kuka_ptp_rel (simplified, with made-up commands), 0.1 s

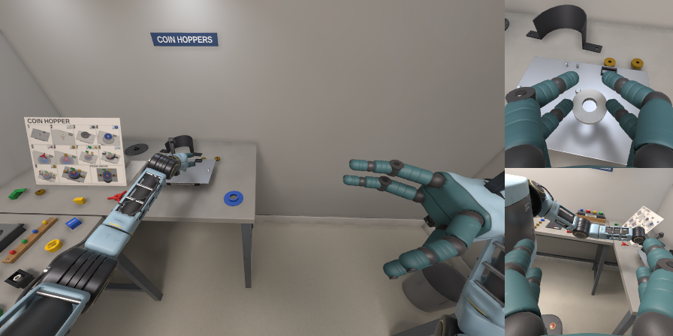R joints 8 30 43 142 132 -93 62, 266 -188 384, 11 99 -12, 98 -9 16, 112, tips 19 -66 131, 19 66 131, -19 66 131, -19 -66 131. L joints 52 16 -34 59 12 -45 119, 780 221 125, 86 2 -51, 3 -100 0, 23, tips 19 21 130, 19 -18 129, -19 -26 131, -19 28 131. Torso joints 722. Base. Camera 139 -10 574, 77 -8 -63, -11 -99 0

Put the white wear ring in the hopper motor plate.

L: PTP_REL {A1 1.15, A2 -1.26, A3 0.01, A4 -3.58, A5 -1.99, A6 1.71, A7 1.54}
L: GRIP(22.8)
